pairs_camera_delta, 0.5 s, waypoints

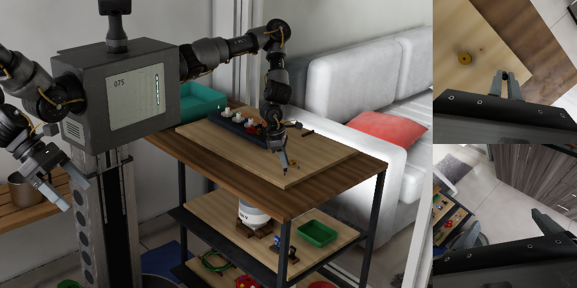R -313 110 1093, 68 72 15, -11 30 -95, 110. L 260 73 1856, 30 89 34, -25 42 -87, 13. Base. Camera 943, 0 -90 -44

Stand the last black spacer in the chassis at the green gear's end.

R: position x=+0 y=-1 z=+0 | L: position x=+2 y=-89 z=+44 rotation rx=+0.2 ry=-17.6 rz=-8.3 grip=-12 | base forward=+0 left=+0 turn_left=+0.0
